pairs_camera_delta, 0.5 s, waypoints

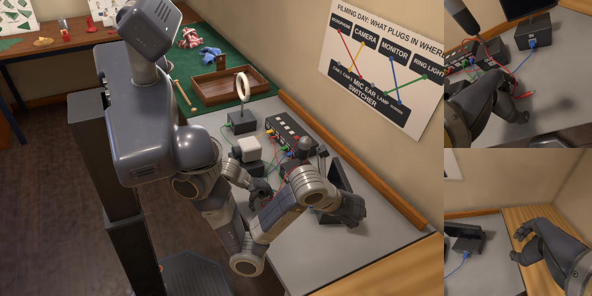R 320 165 849, 11 40 91, 97 15 -18, 29, tips 15 25 124, 23 69 126, 6 69 125, -10 40 66, -21 39 60. L 157 220 1233, 14 87 47, -86 34 -37, 48, tips 15 -5 123, 15 -91 126, 6 -44 74, -10 -40 66, -21 -40 59. Base. Camera 1011, -1 -75 -67

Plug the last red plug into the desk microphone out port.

R: position x=+0 y=+0 z=+0 thumb thumb_x=+0 thumb_y=+0 thumb_z=+0 little little_x=+0 little_y=+0 little_z=+0 | L: position x=+8 y=+12 z=+2 rotation rx=-0.7 ry=+2.4 rz=+1.5 grip=-29 thumb thumb_x=+2 thumb_y=-21 thumb_z=-16 index index_x=+2 index_y=+19 index_z=-18 ring ring_x=+0 ring_y=+0 ring_z=+0 little little_x=+0 little_y=+0 little_z=+0 | base forward=+0 left=+0 turn_left=+0.0
